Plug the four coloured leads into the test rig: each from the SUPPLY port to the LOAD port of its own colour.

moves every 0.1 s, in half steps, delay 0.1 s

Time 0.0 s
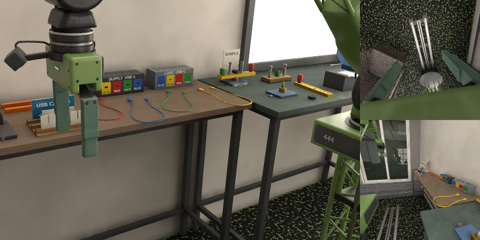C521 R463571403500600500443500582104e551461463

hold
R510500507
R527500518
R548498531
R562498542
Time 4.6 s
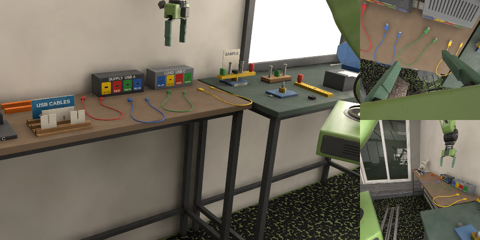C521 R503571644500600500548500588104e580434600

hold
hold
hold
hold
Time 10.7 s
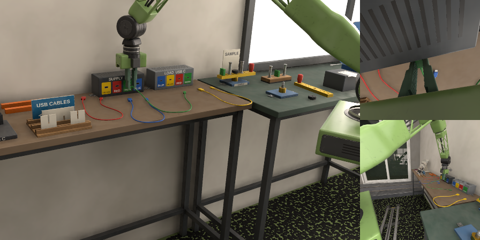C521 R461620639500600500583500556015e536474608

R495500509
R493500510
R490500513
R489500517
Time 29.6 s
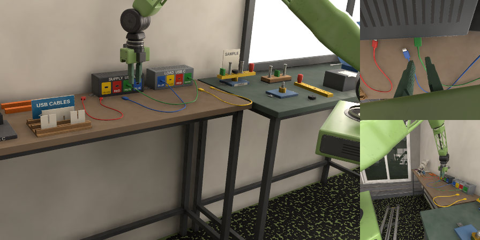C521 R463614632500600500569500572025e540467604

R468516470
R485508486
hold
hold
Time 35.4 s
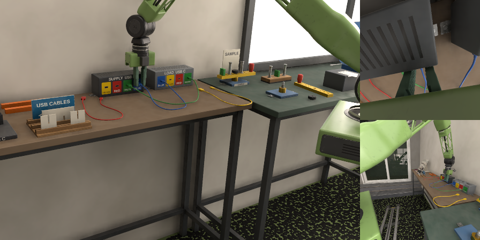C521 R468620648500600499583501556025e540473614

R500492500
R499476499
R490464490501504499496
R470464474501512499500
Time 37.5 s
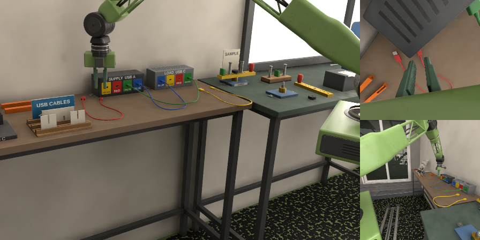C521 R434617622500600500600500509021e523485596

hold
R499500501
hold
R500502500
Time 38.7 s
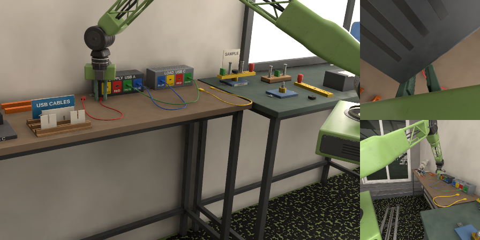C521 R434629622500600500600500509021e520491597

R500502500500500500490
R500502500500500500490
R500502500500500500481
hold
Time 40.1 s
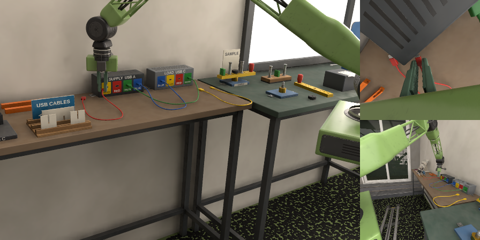C521 R436618623500600500600500509011e524484596

R576466547500492500500
R586488554499488499500
R589500557499484499500
R589500557501480499500
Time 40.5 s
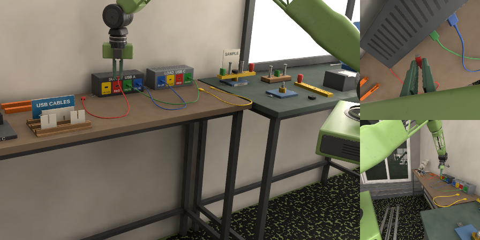C521 R451609632499600500599501514011e535472602

R589500554501478499500
R589498557500476500500
R589500557500474500500
R589498557500474500500
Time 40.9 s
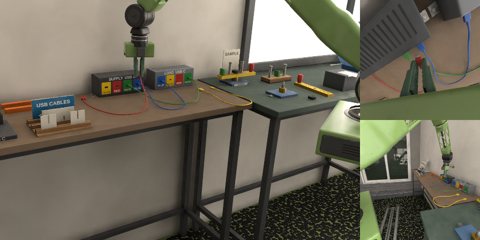C521 R470610644499600500595501530011e545465610

R589500554500476497500
R589500557500478497500
R589500557500480500500
R589500557500482500500
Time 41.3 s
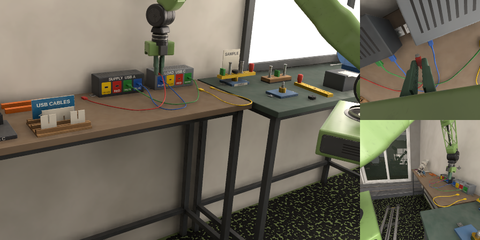C521 R489609656500600500588500547011e555459618

R589500557501488499500
R584506554501492499500
R562526548
R536546537
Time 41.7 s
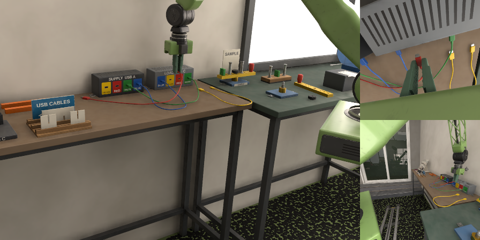C521 R508610668500600500583500555011e565455626

R515550525
R505540515
R499520507500500500500
R499508501
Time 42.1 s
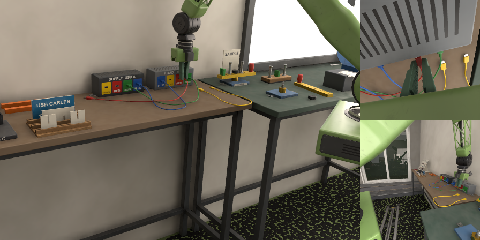C521 R513619674500600500583500556011e564460633

hold
hold
R497500503
R495500506
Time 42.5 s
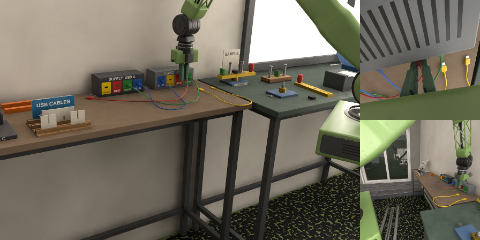C521 R513620674500600500583500556011e564461634

R495500509
R496500507
R493500510
R490500513
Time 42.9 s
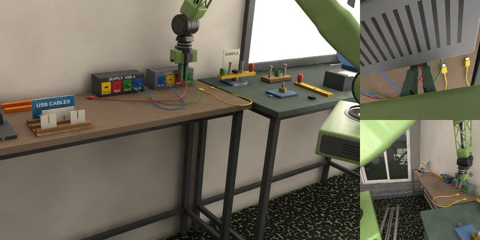C521 R512620675500600500583500556011e563462634

R489500517
R489500517
R489500514
R490500513
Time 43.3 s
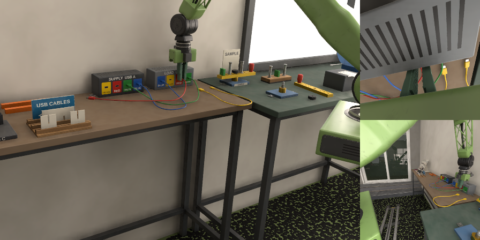C521 R511620676501600499583500556011e563463635

R495500506
R499500501
R500500500
hold
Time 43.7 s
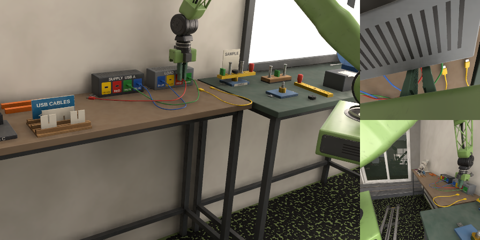C521 R511620676500600499583500556011e563462635

hold
R503500500500500500510
hold
hold
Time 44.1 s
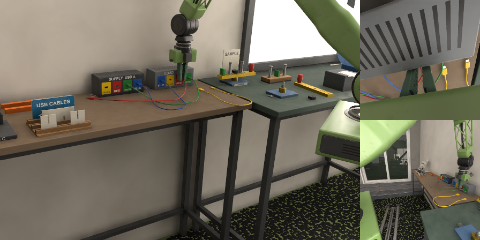C521 R511620676500600500583500556015e563462635

hold
R500490500
R500472500
R517462497500498500504
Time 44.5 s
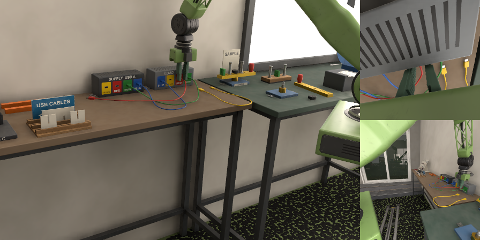C521 R511619676500600500583500556021e564462635

R546466489500494500500
R572478482500492500500
R586490479500492500500
R583502482500492500500
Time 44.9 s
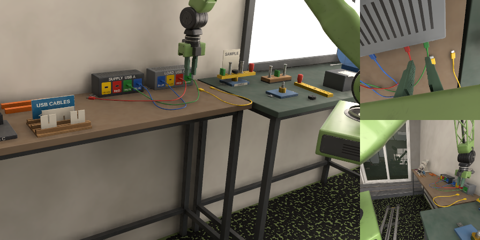C521 R522612674500600500581500559025e571454632

R566508485
R542510490
R518506495499498499500
hold
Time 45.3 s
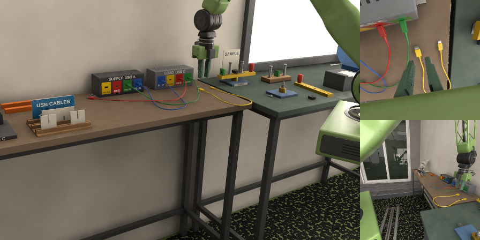C521 R534614671500600500579500561025e577450632

hold
hold
hold
R497516500
R496534499
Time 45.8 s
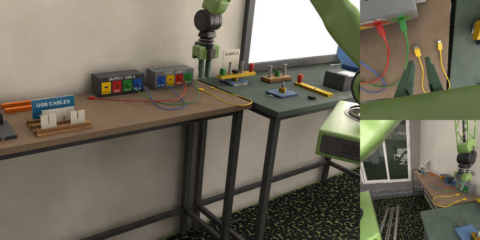C521 R534614671500600500578500562025e577450633

R493548499
R494548497
R496542499
R499536499
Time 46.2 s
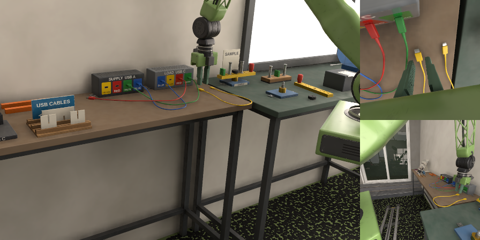C521 R533622671500600499578500562025e572456636

R500526500
R500518500
R500510500
hold
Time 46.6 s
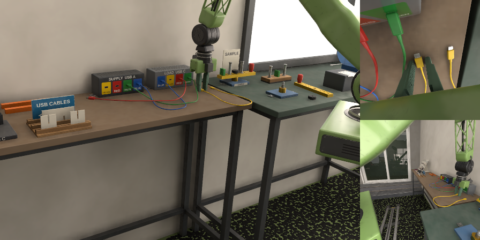C521 R533628671500600499578500562025e569460639

R500504500500500500475
hold
R499504499500500500500
hold
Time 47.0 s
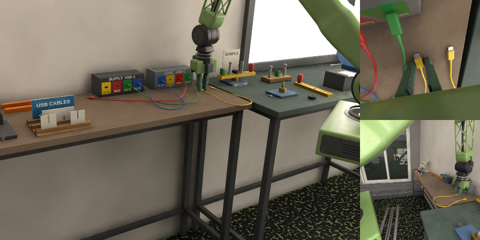C521 R533629671500600500578500562018e569460639

R500500500
hold
hold
hold
R497478497
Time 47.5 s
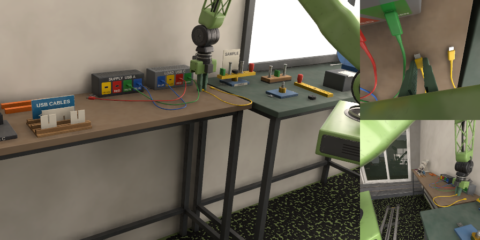C521 R533629671500600500578500562015e569460639

R493452496
R486428492
R476420488
R453430474500502500500
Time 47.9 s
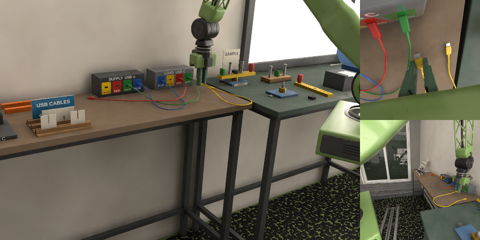C521 R531620670500600500578500562015e572455634

R427452461
R407480453500502500500
R404494450500502500500
R402498449500504500500
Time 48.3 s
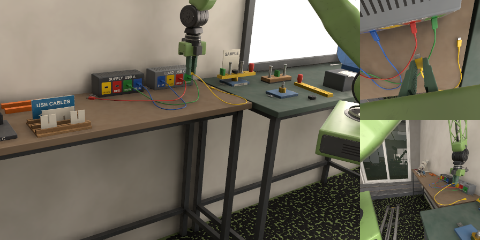C521 R517609662500600500579500561015e570450624

R401502450
R402502449499502501500
R404500450499504501500
R404500450
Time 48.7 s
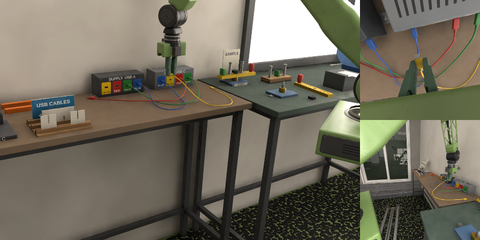C521 R497609652501600500580500559015e558455616

R401502450500504500500
R401500450
R402500449
R404500450500502503500
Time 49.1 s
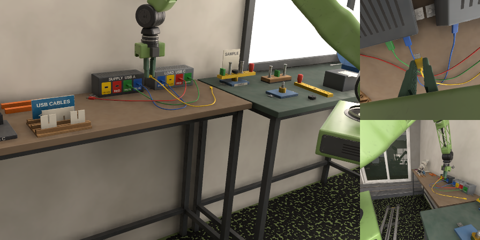C521 R476609641501600500582499557015e547462608

R404502450499504501500
R404500450
R407506453
R423526468
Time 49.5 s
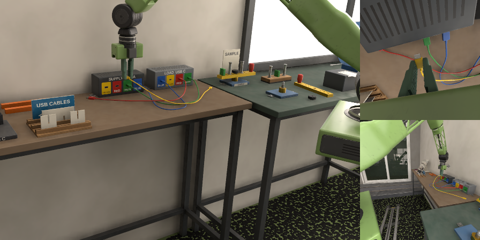C521 R455609630501600499583500556015e537470601

R443548485
R465552500
R482540505
R495522506
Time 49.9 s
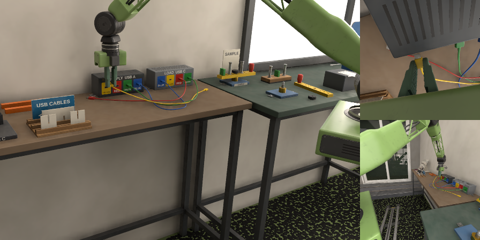C521 R442617626501600499583500556015e527481599

hold
hold
hold
R497500503
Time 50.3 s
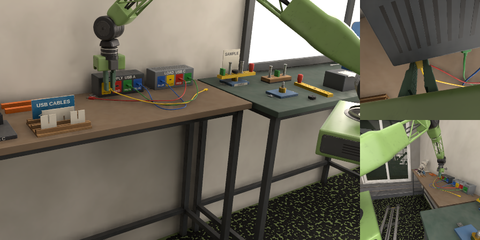C521 R442620627500600499583500556015e526483600

R496500507
R495500509
R495500509
R493500510
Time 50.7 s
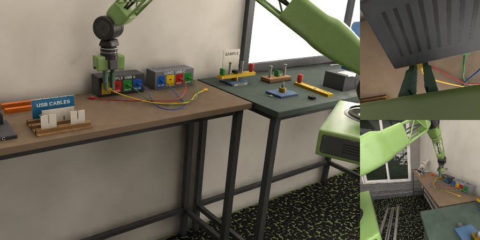C521 R441620628500600499583500556015e526483600

R490500513
R489500517
R489500517
R490500513
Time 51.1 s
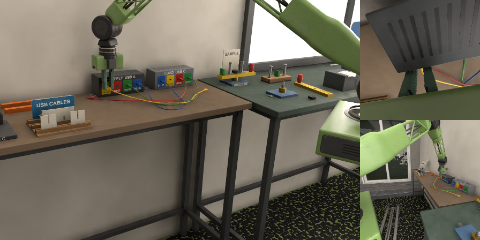C521 R440620629501600499583500556015e525485601

R492500512503500503500
R495500506
R500500500
R501500499
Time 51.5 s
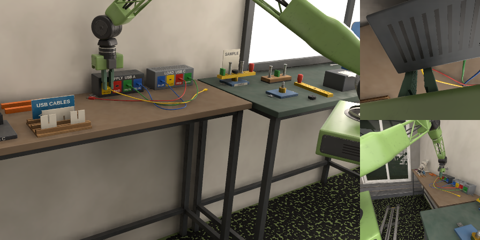C521 R439620629501600499583500556015e525485602

hold
hold
R500500500500500500500
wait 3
R500500500500500500510
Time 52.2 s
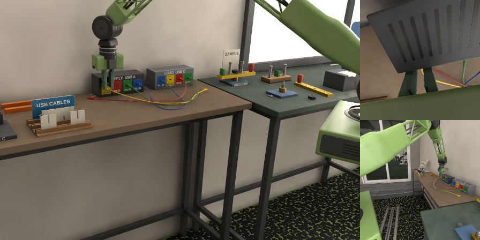C521 R439620629500600499583501556015e525484601

R501500499
hold
hold
R500494500
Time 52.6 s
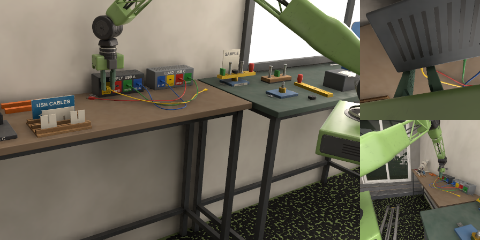C521 R440620629500600499583501556025e525484601

R501478499501502499500
R498466493501498499500
R490466482500490500500
R479476475500478500500
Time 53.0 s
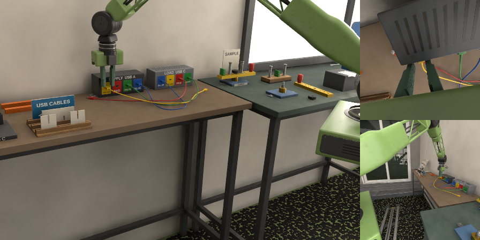C521 R439615628500600500582500557025e527482600

R472486471500462500500
R468496470500448500500
R468502470500440500500
R465504476500436500500
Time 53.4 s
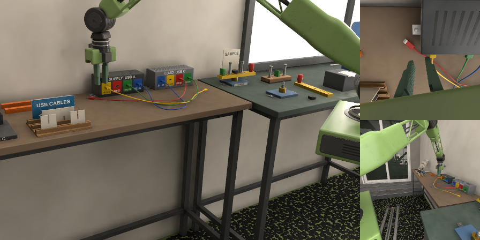C521 R433613622500600500561500579025e525483596

R464508488500438500500
R465512502500446500500
R472516512500460500500
R481512515500474500500
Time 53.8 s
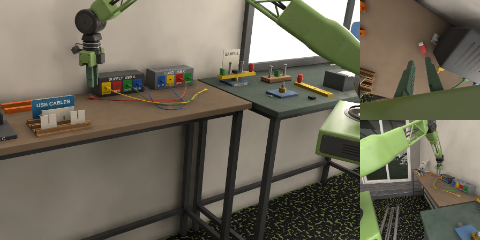C521 R426614620500600500523500597025e521488594

R490508510499488501500
hold
R501498501501500501500
hold
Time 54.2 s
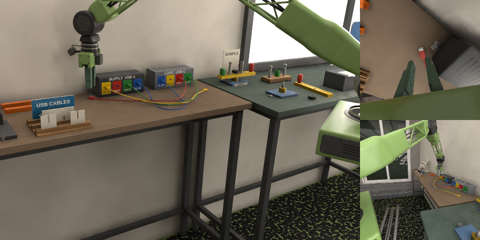C521 R424616622500600500515500599025e519492596

R500500500
R501506501
R503526503
R506546505
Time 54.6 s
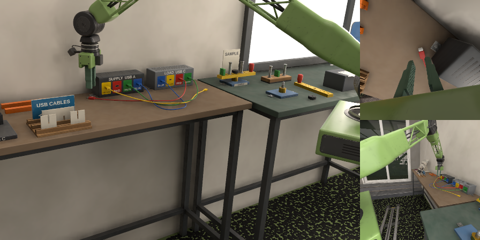C521 R425617622500600500515500599025e519492596

R507552504
R504546501
R501534501
R499522501
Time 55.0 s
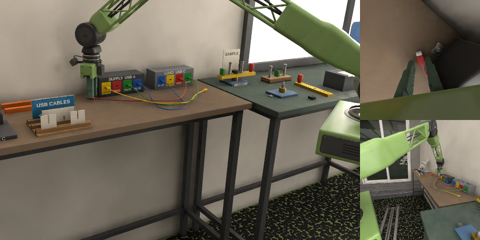C521 R426627623500600500515500599025e517496597

R500508500
hold
R500502500500500500475
hold
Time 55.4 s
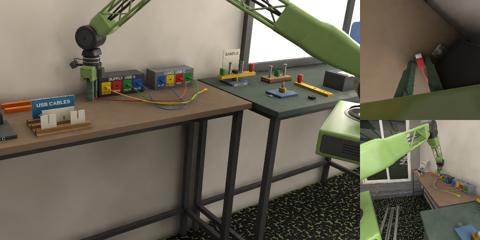C521 R426628623500600500515500599025e516498597

hold
hold
hold
hold
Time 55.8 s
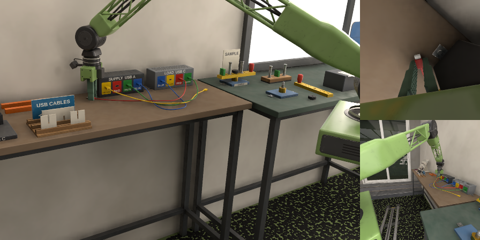C521 R426629623500600500515500599015e516498597

R505482491
R509462484
R515444478500510500500
R521444478499522499500
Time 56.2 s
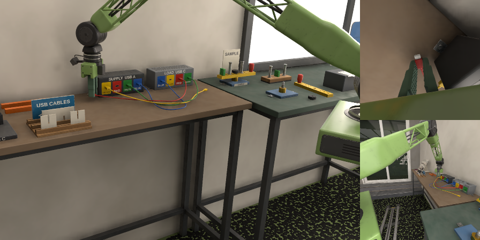C521 R427623621499600500516500599015e517494596

R531448488499540499500
R542456502500554500500
R553474520500564500500
R557490529500566500500
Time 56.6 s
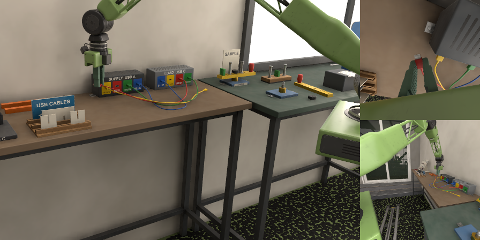C521 R434613620499600500546500589015e524484594

R559498537500564500500
R558502538500556497500
R551510540501538499500
R542524540500522500500
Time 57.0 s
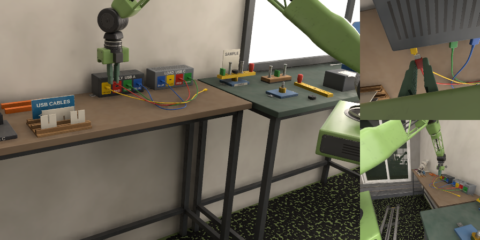C521 R447613627500600500580500560015e530476598

R525534532
R508534521
R499522510
R499506504
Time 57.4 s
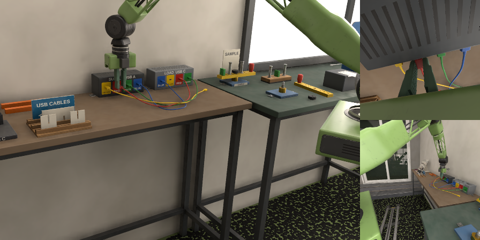C521 R451620633500600500583500555015e531478603

hold
R500500500
hold
R497500503
R495500506
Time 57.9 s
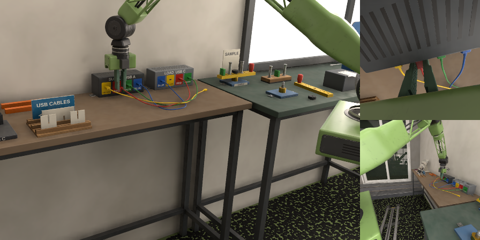C521 R451620633500600500583500556015e531478604

R496500507
R496500507
R493500510
R490500513
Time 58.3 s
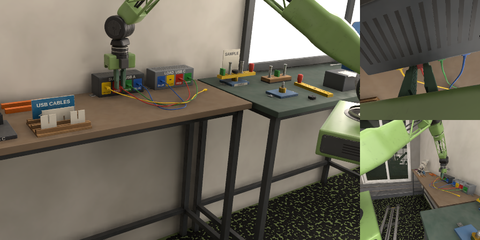C521 R450620635500600500583500556015e531479605

R488500516
R486500520
R488500516
R490500513
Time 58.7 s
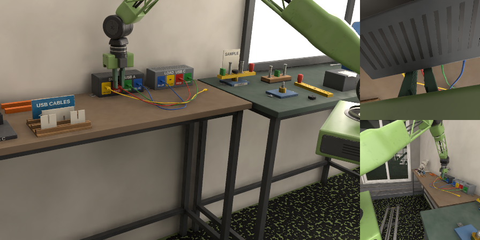C521 R449620636501600499583500556015e530481606

R495500506
R499500499
R500500497
hold
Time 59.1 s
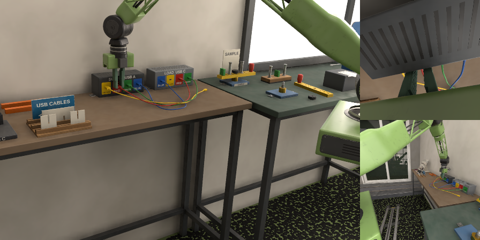C521 R449620636500600500583500556015e530480606

hold
R501500501501500499510
hold
hold
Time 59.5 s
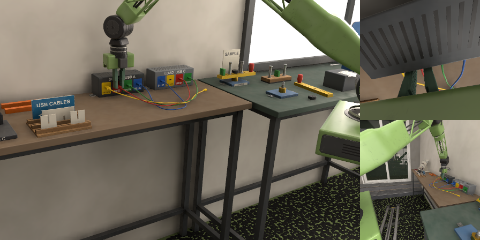C521 R449620636500600501583499556020e530480605

hold
R501490499
R503472500
R517462508500502500496
